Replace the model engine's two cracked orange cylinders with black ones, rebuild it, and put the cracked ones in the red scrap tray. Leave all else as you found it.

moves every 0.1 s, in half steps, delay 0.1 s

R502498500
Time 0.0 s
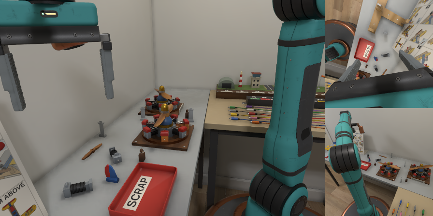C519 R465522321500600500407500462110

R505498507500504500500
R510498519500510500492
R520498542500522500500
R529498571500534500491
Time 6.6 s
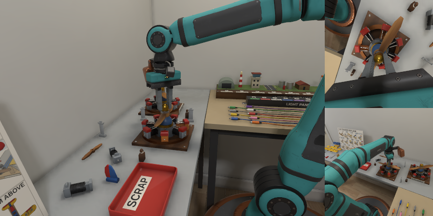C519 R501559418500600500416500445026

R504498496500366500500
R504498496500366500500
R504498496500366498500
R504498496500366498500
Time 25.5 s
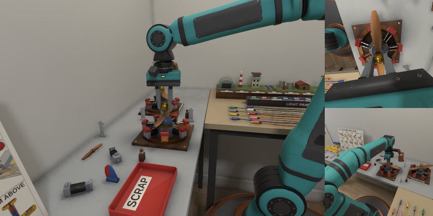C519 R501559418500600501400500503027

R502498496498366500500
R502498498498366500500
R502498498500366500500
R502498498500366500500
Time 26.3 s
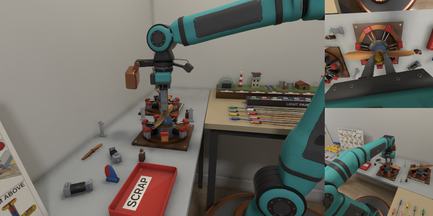C519 R501559418500600500502500400026

R502498496500368500500
R502498496500366498500
R502498496500366498500
R502498496500366498500
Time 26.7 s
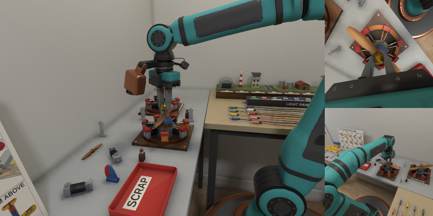C519 R501559418500600501581500441026

R502498496498368500500
R502498496498366500500
R502498496498366498500
R502498496500366498500
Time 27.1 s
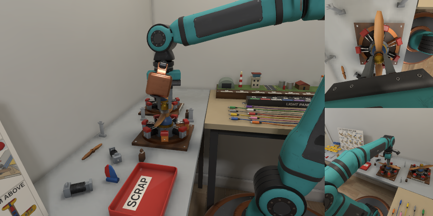C519 R501559418499600500598500518026

R502498496500368498500
R502498496500394498500
R502498496500432498510
R502498496500470498500
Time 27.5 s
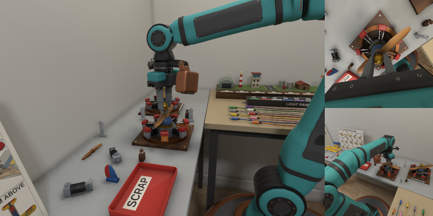C519 R501558418500600500566500575026

hold
hold
hold
R502498500500528500500
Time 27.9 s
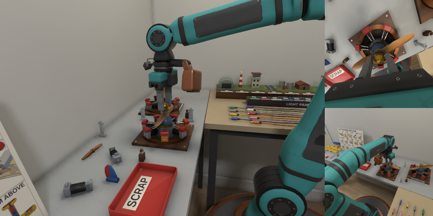C519 R501558418500600500555500583036

R502498500500570500500
R502498500500610500500
R502498498500626500500
R502498498500630502500
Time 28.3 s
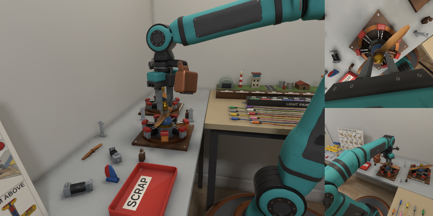C519 R501558418501600500586499552036

R500498498500630502500
R500498498500632502500
R500498498500632500500
R502498498500632500500
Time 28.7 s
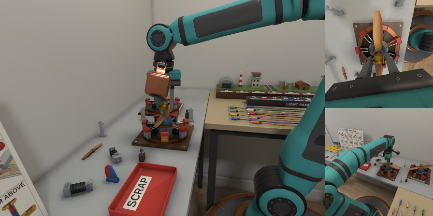C519 R501558418500600500599500484036

R502498498500630500500
R502498498500630500500
R502498498502630500500
R500498498502632500500
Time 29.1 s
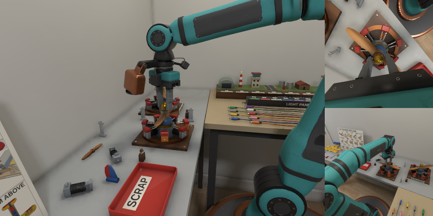C519 R501558418500600499557499418036

R500498498502632500500
R500498498500630500500
R502498498500630500500
R502498498500630500500
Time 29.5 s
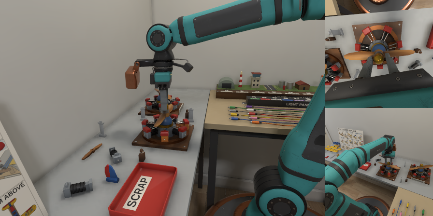C519 R501558418500600500480500402036

R502498498502630500500
R500500498502630500500
R500500498502630500500
R500498498500632500500
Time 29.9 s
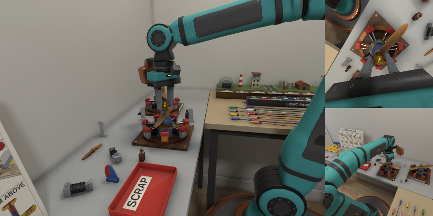C519 R501559418500600500411500455036

R502498500500632500500
R502498500500632500500
R502498498500630500500
R500498498500630498500
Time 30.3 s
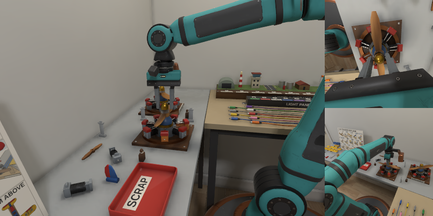C519 R501559418500600500403500525036

R500498498500630498500
R500498498500618498500
R502498498500582500500
R502498498500542500464
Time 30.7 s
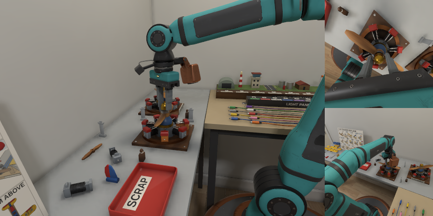C519 R501559418500600500449500586036

R502498500500514500500
hold
hold
hold
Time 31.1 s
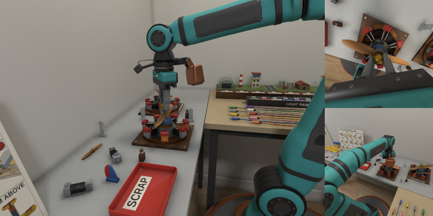C519 R501559418500600500467500594026

hold
R500498496500454500500
R500498496500410500500
R500498496500374500500
R500498496500368500500
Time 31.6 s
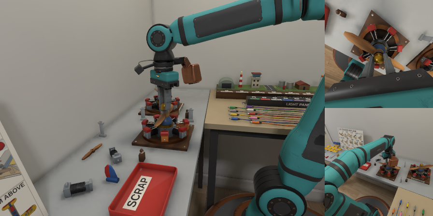C519 R501559418500600500439500579026

R502498496500366500500
R502498496498366500500
R502498496498366500500
R502498496498366500500
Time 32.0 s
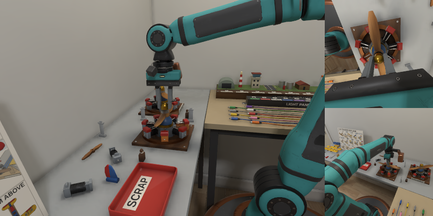C519 R501558418500600500401500510026

R502498496500366500500
R502498496500366500500
R502498496498366500500
R504498496498366500500
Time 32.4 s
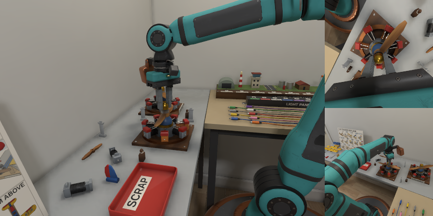C519 R501558418500600501424500435026

R504498496498366500500
R504498496500366500500
R504498496500366500500
R504498496500366500500
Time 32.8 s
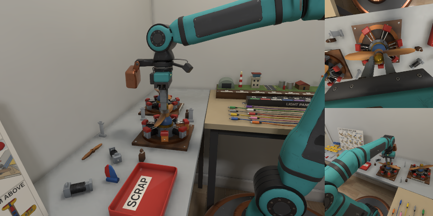C519 R501558418499600500505500400026

R504498496500366498500
R504498496500366498500
R504498498500366498500
R504498498500366498500
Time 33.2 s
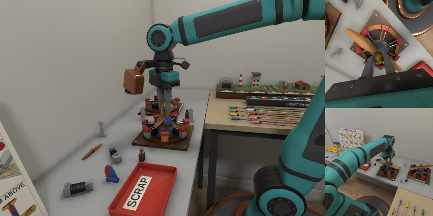C519 R501558418499600500576501435026

R504498498500366498500
R504498498500366498500
R504498498500366498500
R502498498500366498500
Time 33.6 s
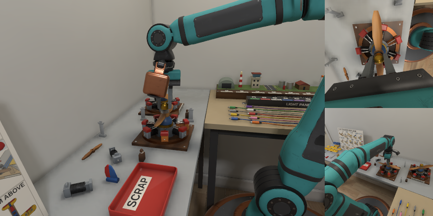C519 R501558418500600500600500501026

R502498498500366498500
R502498498500368500500
R502496498500398500500
R502494498500440500500
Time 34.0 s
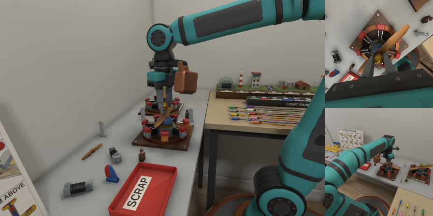C519 R501558418500600500562500578026

R502492498
hold
hold
hold
